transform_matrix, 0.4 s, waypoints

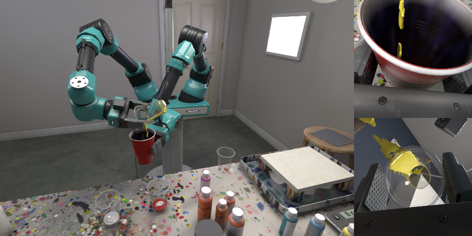R 715 -194 287, 13 97 -20, -88 20 43, 68. L 711 -195 159, 77 -61 -17, -62 -78 -1, 77. Camera 1358 -173 571, -90 14 -42, 16 99 -1
right matrix: -0.463 -0.877 0.129 0.715 -0.116 0.205 0.972 -0.194 -0.879 0.435 -0.197 0.287; gripper: 0.068
left matrix: 0.129 -0.621 0.773 0.711 -0.115 -0.784 -0.610 -0.195 0.985 -0.010 -0.173 0.159; gripper: 0.077

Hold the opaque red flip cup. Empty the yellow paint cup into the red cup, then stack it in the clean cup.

right matrix: -0.390 -0.912 0.125 0.713 0.013 0.130 0.991 -0.199 -0.921 0.388 -0.039 0.283; gripper: 0.065
left gripper: 0.076
